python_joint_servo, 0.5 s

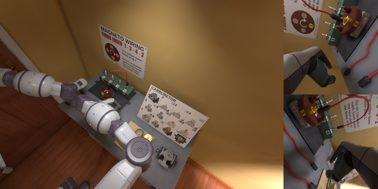R joints 108 2 -101 97 37 -113 70, 668 135 102, 13 -63 -76, 99 15 5, 15, tips 21 33 153, 23 83 155, 8 54 92. L joints 114 78 -110 124 24 -86 57, 608 524 101, -7 63 -77, -98 -17 -5, 15, tips 21 -33 153, 23 -83 155, 9 -54 93. Torso joints 454. Base. Camera 454 -230 953, 45 34 -83, 68 -73 8
right.servo_j([1.888, 0.036, -1.766, 1.699, 0.638, -1.964, 1.223])
right.gripper.move(0.015)
right.move_thumb(0.021, 0.033, 0.153)
right.move_index(0.023, 0.083, 0.155)
right.move_middle(0.008, 0.054, 0.092)
left.servo_j([1.997, 1.354, -1.921, 2.171, 0.414, -1.499, 0.988])
left.gripper.move(0.015)
left.move_thumb(0.021, -0.033, 0.153)
left.move_index(0.023, -0.083, 0.155)
left.move_middle(0.009, -0.054, 0.093)
torso.move(0.454)
base.move(0.000, 0.000, 0.000)

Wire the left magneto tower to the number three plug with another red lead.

right.servo_j([1.852, 0.030, -1.792, 1.679, 0.608, -1.941, 1.229])
right.move_thumb(0.022, 0.033, 0.153)
right.move_index(0.023, 0.082, 0.155)
left.servo_j([1.946, 1.342, -1.934, 2.150, 0.367, -1.468, 1.028])
left.gripper.move(0.014)
